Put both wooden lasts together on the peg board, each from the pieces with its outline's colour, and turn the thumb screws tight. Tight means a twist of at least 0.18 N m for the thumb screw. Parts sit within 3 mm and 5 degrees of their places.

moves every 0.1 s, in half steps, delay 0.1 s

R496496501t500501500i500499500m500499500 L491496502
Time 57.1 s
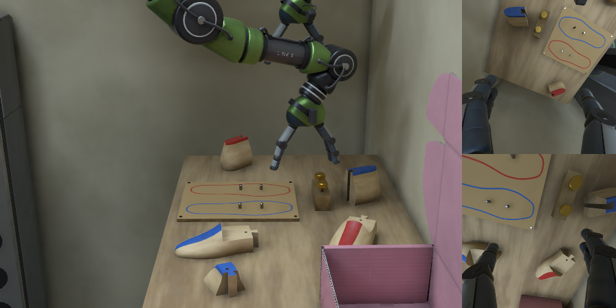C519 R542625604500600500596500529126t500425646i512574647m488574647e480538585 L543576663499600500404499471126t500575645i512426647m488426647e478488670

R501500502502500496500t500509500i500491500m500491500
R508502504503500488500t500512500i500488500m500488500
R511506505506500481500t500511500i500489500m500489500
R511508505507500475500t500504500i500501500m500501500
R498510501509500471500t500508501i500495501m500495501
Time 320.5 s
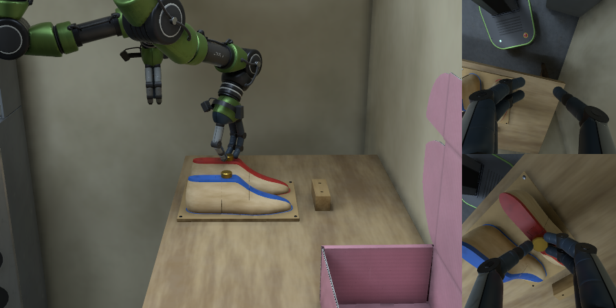C519 R497633642500600501562499579017t500483644i512516646m488517646e460541594 L449605682500600499491501600044t500531646i512470646m488470647e366557649

hold
Rt500521491m500481492
hold
hold
R501498494500498500500
R500498493500494500500
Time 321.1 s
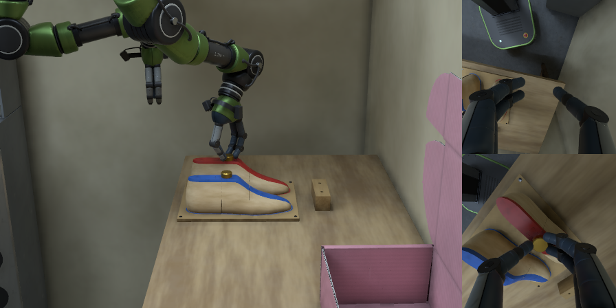C519 R497633642500600501567499574016t500483644i512515646m488517646e460541593 L449605682500600499491501600044t500531646i512470646m488470647e366557649

hold
R498500491500496500500
hold
hold
hold
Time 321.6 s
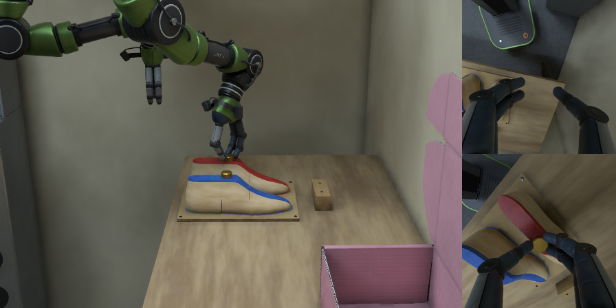C519 R497633641500600501564499577016t500483644i512515646m488517646e460541593 L449605682500600499491501600044t500531646i512470646m488470647e366557649

R498498497500500500500
hold
hold
hold
Rm500480491
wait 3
Rt500519492m500480492
R499498496t500510497i500492498m500490497
R500500493t500499500i500501500m500500501
Rt500498500i500502500m500502500
Rt500497500i500503500m500502500
Rt500497500i500503500m500503499
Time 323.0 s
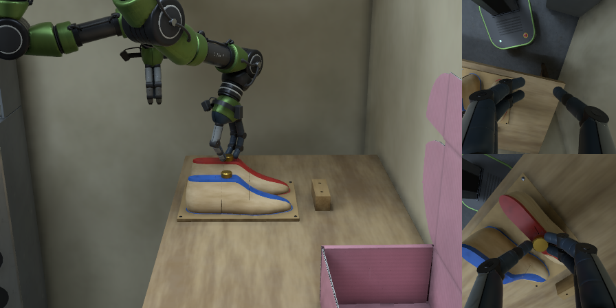C519 R497633641500600501564499577020t500481644i512517646m488519647e460541593 L449605682500600499491501600044t500531646i512470646m488470647e366557649

R499498496500502497500t500491501i500510500m500509500
R498486497510502490500t500491501i500513500m500512500
R494470495523502481500t500492501i500513499m500509500
R490460493531500475500i500505500m500504500
R487454489534500472500t500497500
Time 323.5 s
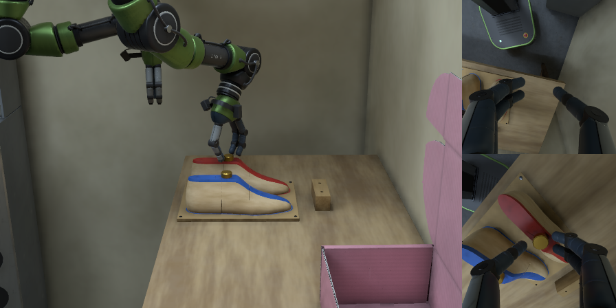C519 R497632641504600505565493576042t500471645i512530646m488530647e456545588 L449605682500600499491501600044t500531646i512470646m488470647e366557649

R474452485534502475500i500498500m500499500
R456454478531504482500t500499500
R436442470531504485500i500499500
R422426465533506484500
R425428466533504481500
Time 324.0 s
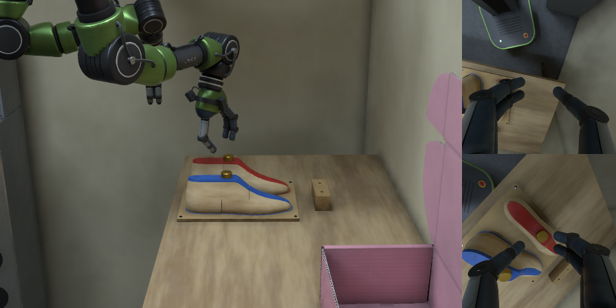C519 R492622638520594527563466570045t500469645i512531646m488530647e439556567 L449605681500600499491501600044t500531646i512470646m488470647e366557649

R437444472530504480500
R460466482521502485500
hold
hold
hold
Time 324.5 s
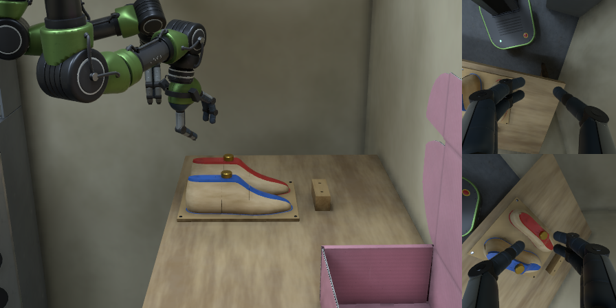C519 R481612634531585543559447561045t500469645i512531646m488530647e426559550 L449604681500600499491501600044t500531646i512470646m488470647e366557649

hold
hold
R498498497
hold
hold
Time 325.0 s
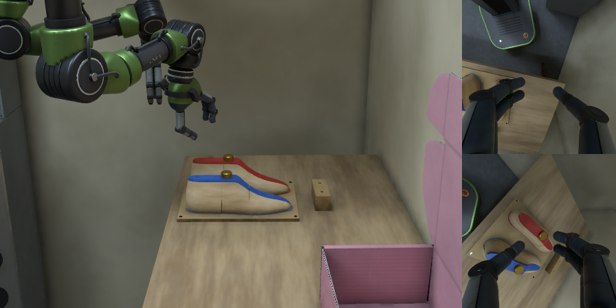C519 R481612634531585543559447561045t500469645i512531646m488530647e425559549 L449605682500600499491501600044t500531646i512470646m488470647e366557649

hold
hold
hold
hold
hold
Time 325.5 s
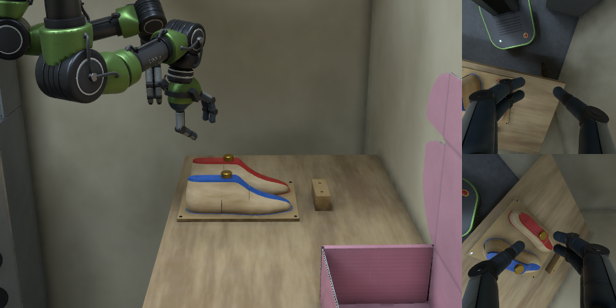C519 R481612634531585543559447561045t500469645i512531646m488530647e425559549 L449605682500600499491501600044t500531646i512470646m488470647e366557649

hold
hold
hold
hold
hold
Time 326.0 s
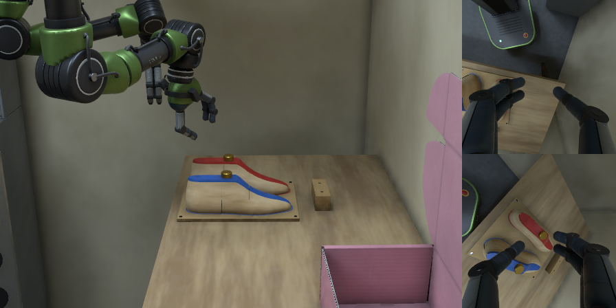C519 R481612634531585543559447561045t500469645i512531646m488530647e425559549 L449605681500600499491501600044t500531646i512470646m488470647e366557649

done
